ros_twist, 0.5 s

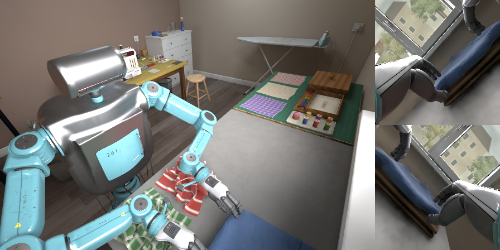R 632 -78 849, 60 1 -80, 79 14 60, 39, tips 15 20 124, 21 74 125, 4 74 126. L 629 103 848, 61 1 -79, -79 10 -61, 44, tips 15 -17 124, 21 -76 126, 4 -76 126. Base. Camera 766 -214 1461, -56 59 -58, 75 65 -7

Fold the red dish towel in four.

right_twist: {linear: {x: -0.076, y: -0.015, z: 0.060}, angular: {x: -0.01, y: 0.15, z: 0.00}}
right_gripper: {position: 0.053}
right_thumb: {thumb_x: 0.000, thumb_y: -0.002, thumb_z: 0.000}
right_index: {index_x: 0.000, index_y: 0.003, index_z: 0.000}
right_middle: {middle_x: 0.000, middle_y: 0.003, middle_z: 0.000}
left_twist: {linear: {x: -0.077, y: 0.009, z: 0.059}, angular: {x: -0.01, y: 0.15, z: 0.00}}
left_gripper: {position: 0.055}
left_thumb: {thumb_x: 0.000, thumb_y: 0.005, thumb_z: -0.001}
left_index: {index_x: 0.000, index_y: -0.006, index_z: 0.000}
left_middle: {middle_x: 0.000, middle_y: -0.007, middle_z: 0.000}
cmd_vel: {linear: {x: 0.000, y: 0.000}, angular: {z: 0.000}}
